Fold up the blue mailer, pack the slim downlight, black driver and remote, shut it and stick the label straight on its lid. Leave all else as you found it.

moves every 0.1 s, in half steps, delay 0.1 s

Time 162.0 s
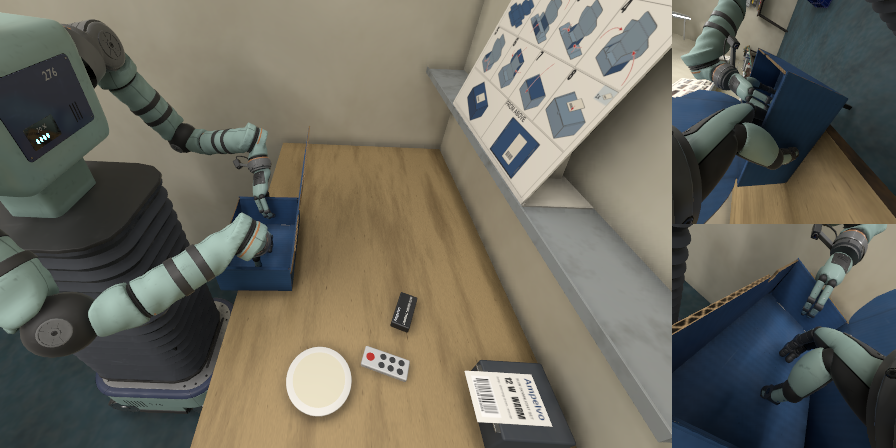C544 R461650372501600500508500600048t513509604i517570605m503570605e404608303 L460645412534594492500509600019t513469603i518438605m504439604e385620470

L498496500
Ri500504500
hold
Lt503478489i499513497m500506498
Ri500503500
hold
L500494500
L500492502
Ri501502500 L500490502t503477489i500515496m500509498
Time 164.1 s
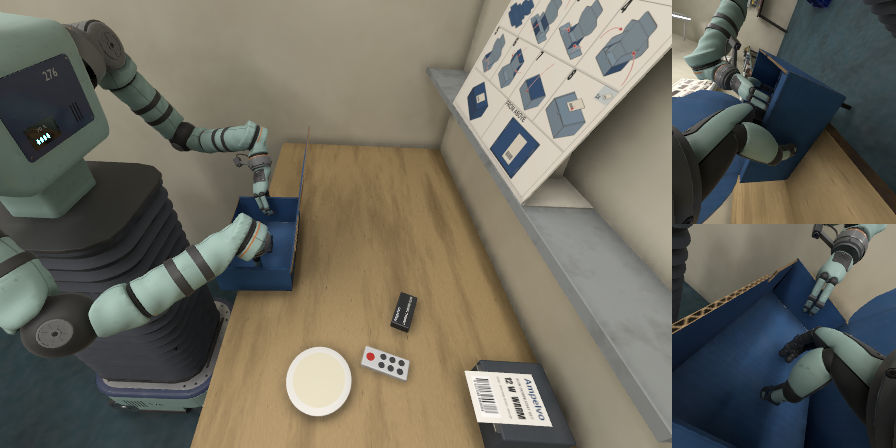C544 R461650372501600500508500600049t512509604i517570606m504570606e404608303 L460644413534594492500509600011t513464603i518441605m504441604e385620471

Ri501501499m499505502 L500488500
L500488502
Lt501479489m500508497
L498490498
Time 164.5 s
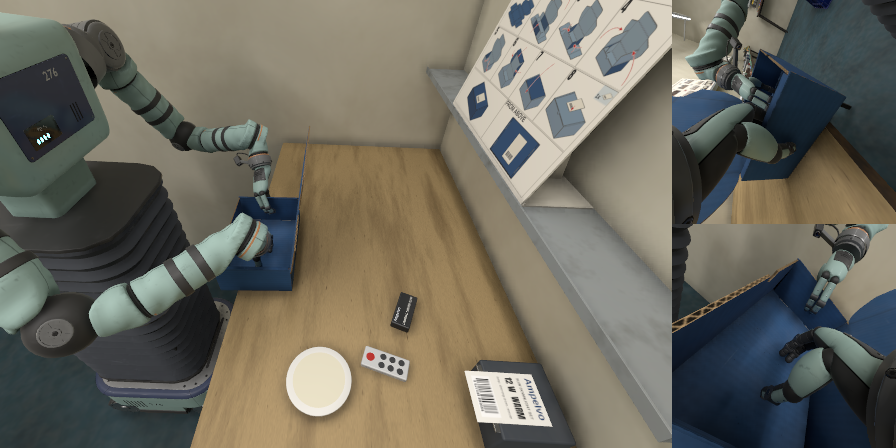C544 R461650372501600500508500600049t512508604i518570605m503570605e404608303 L460643414534594492500509600006t513462603i517444604m504444603e385620472

Rt501500500 L498492498
hold
Rt501501500 Lm500508498
Ri500500501 L498494498t500484492i500508498m500507498
Ri499499501 L498500496t499487494i501506499m501506498
Rm500506503 L498504496t499488495i501505499m501505498
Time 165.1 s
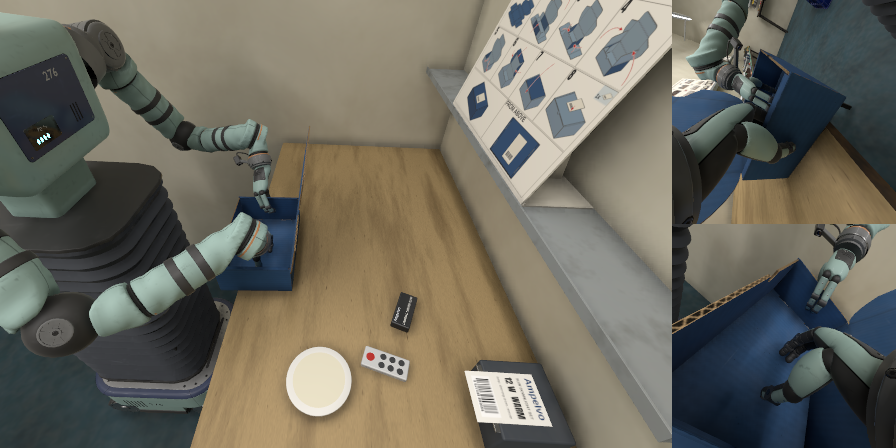C544 R461650372501600500508500600049t512508604i518571605m503570605e404608304 L460643414534594492500509600005t513462603i517445604m503445604e385620472

L500508496t499489495i500503499
L500514496t500490496m500504499
L500518496t500491496i500502499m500503499
L500520496
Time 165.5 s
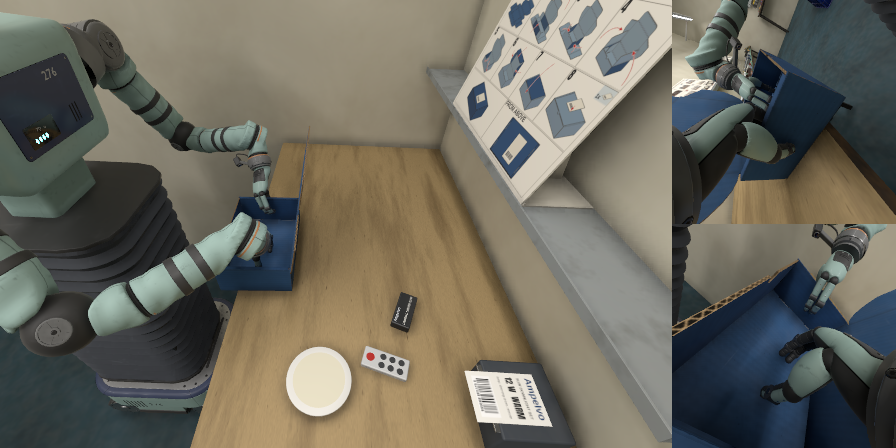C544 R461650372501600500508500600048t513509604i518570606m503569605e404608304 L460644413534594491500509600005t511463603i517445604m504445603e385620471

Ri500499500m501507502 L500520498t502491497i500501500
L500520498t503491497
L500520498t504491497
L500520498e494506488
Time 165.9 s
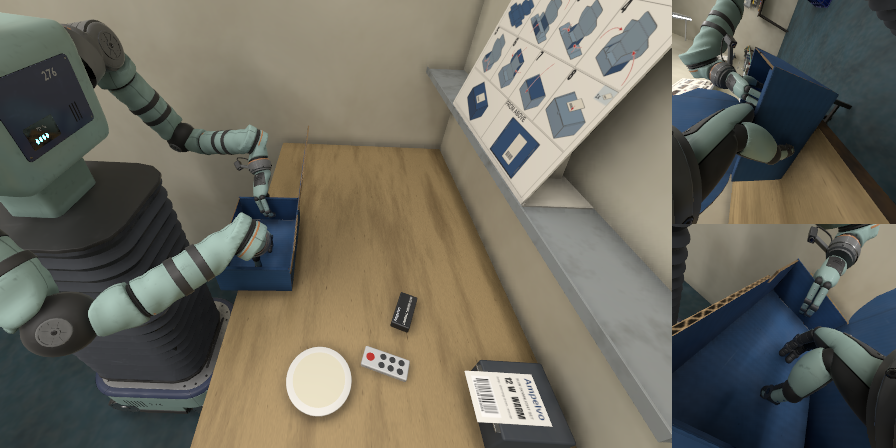C544 R461650372501600500509500600048t513509604i518570605m503570605e404608304 L460647413534594491500510600006t509463603i517445604m504445603e384620471

Rm501507502 Lt504490496i500503499m500500501
Ri499498500
hold
hold
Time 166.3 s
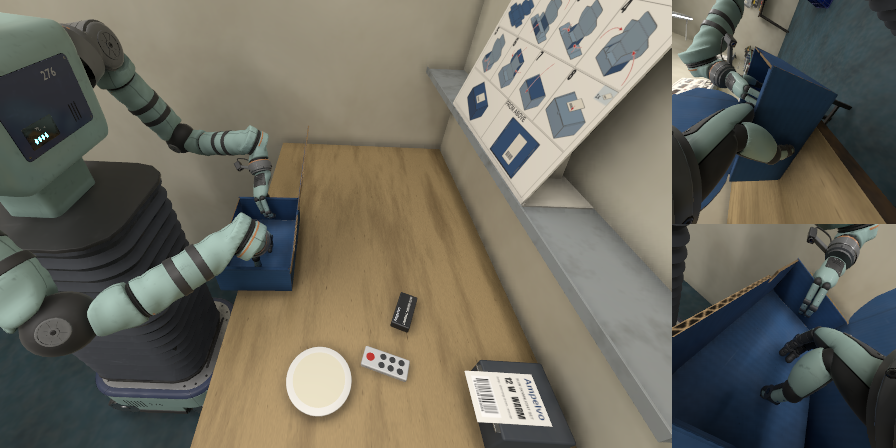C544 R461650372501600500509500600049t513509604i518571605m503570605e404608304 L460647413534594491499510600006t509463603i517446604m504444604e384621470

Ri499497500m502507502 L502522500
L502524500t503492498
L500524500t501498499i500501500
Lt500501500i500499500m500499500
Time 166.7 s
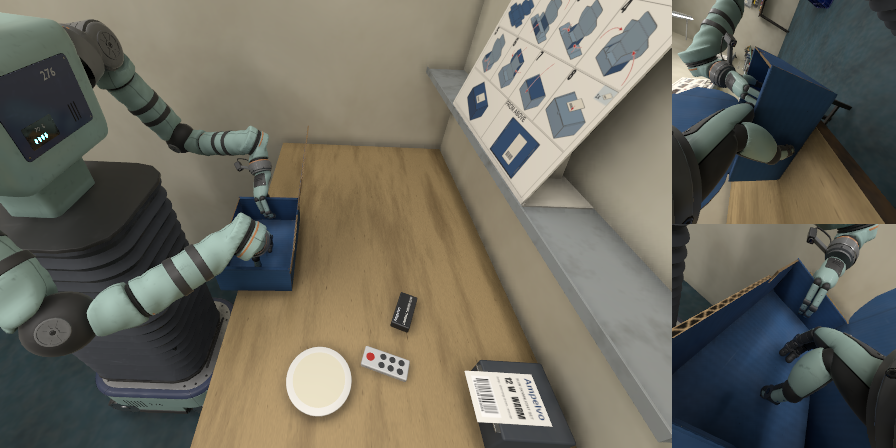C544 R460650372501600500509500600049t513509604i518571605m503570605e404608304 L460648413533594491499510599006t509464603i517446604m504444604e384621470

L502524502t500501500i500498500m500498500
Rt500499500i500496500 Lt500501500i500497500m500497500
Lt500501500i500497500m500497500
Lt501507500i500494501m500494500
